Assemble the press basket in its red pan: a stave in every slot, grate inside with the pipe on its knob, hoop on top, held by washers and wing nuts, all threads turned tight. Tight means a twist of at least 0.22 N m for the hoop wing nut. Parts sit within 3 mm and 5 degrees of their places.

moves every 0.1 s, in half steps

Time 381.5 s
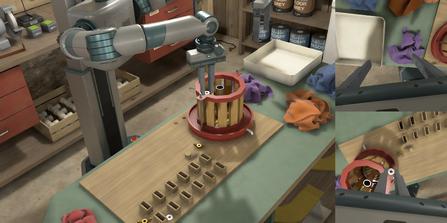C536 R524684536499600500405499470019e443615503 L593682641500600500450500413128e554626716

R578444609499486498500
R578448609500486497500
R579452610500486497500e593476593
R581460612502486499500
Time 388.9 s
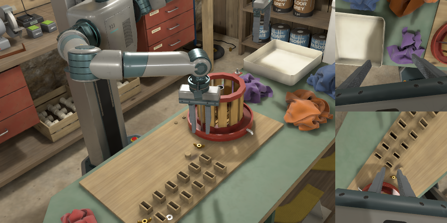C536 R513702494500600501404500526036e427626492 L593682641500600500450500413128e553626716

R433548376497534500500
R433548376497534500500e457532479
R434548377498532501500e464530485
R434548374500532500500
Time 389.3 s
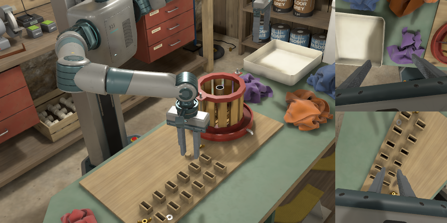C536 R502710474500600500410500544036e418631488 L593682641500600500450500413128e554626716

R434548374500532500500
R433550376497532500500
R434550377497532500500
R437554385497532500500
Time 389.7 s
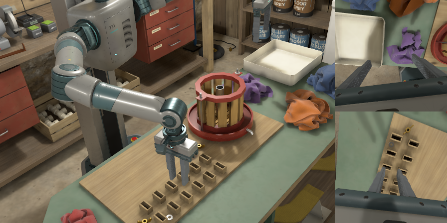C536 R492719453500600501419499559036e414637486 L593682641500600500450500413128e553626716

R443558393497532500500
R453564416498526501500
R470564445498518501500
R484552472497510500500
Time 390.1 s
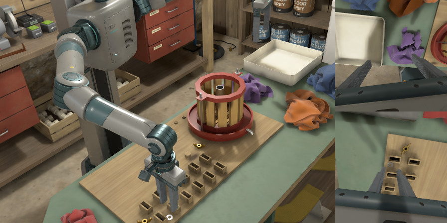C536 R484729438500600501429499571036e415644486 L593682640500600500450500413128e553626716

R493532490497506500500
R497512500
hold
hold
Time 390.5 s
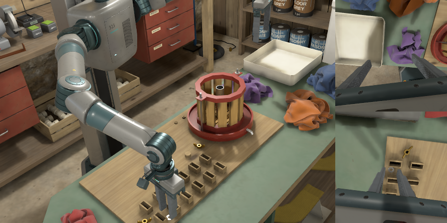C536 R483733437500600500431500573036e415646486 L593681641500600500450500413128e554626716

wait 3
R500496503
R501496504
hold
hold
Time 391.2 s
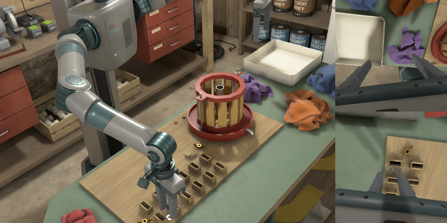C536 R483733437500600500431500573036e415646486 L593682641500600500450500413128e554626716

hold
hold
R498512504
R499526506
R499534506
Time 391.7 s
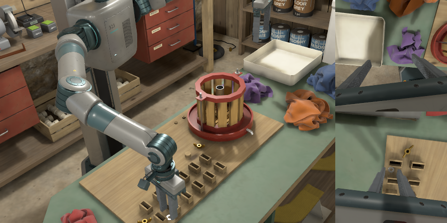C536 R483735437500600500431500573036e415647486 L593682641500600500450500413128e554626716

R498532504
R498524501
R498516501
R500510503
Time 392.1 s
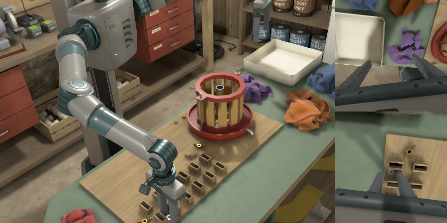C536 R483740437500600500431500573036e416650486 L593682641500600500450500413128e554626716

hold
hold
R498500504500500500464
hold
hold
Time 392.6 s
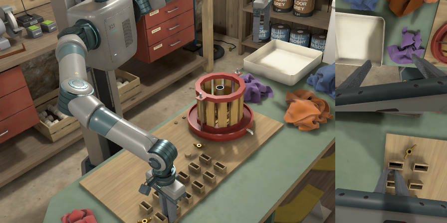C536 R483740437500600500431500573020e416650486 L593682641500600500450500413128e554626716

hold
R498498501
R498492501
R498486501
R498474501
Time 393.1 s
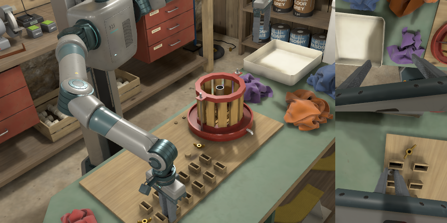C536 R483739437500600500431500573019e416650486 L593682641500600500450500413128e554626716

R497466502
R498470504
hold
hold
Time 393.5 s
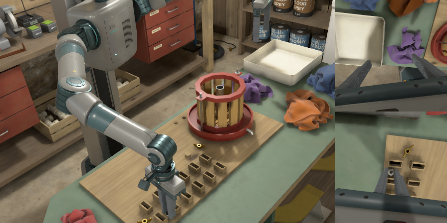C536 R483735437500600500431500573019e415648486 L593681641500600500450500413128e553626716

hold
hold
R500480507500498500500
R503462518e501478502
R511444544500496500500e488462501
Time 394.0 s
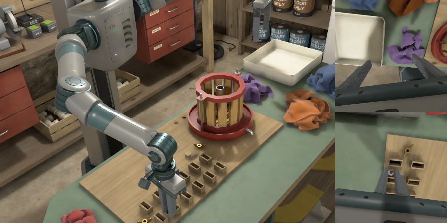C536 R484733438500600500431500572019e415646485 L593682640500600500450500413128e554626716

R519436573500492500500e486452501
R529432600500490500500e486454501
R536428615502488499500e490454503
R537428624503488500500
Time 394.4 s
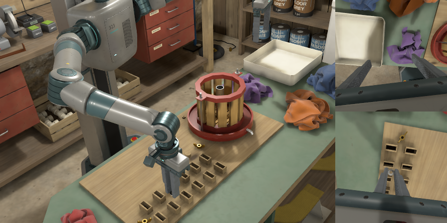C536 R488723451500600499428501569019e411638485 L593681641500600500450500413128e553626716

R537428627503488500500
R537430627501488502500
R540430627501488502500
R538430629501488502500
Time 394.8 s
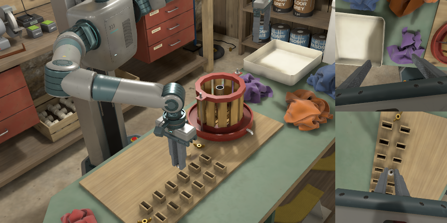C536 R494712471500600499423501564019e411631486 L593682641500600500450500413128e554626716

R541428629503488500500
R538428629503488500500e540454520
R538430626502488499500
R538430626500488500500
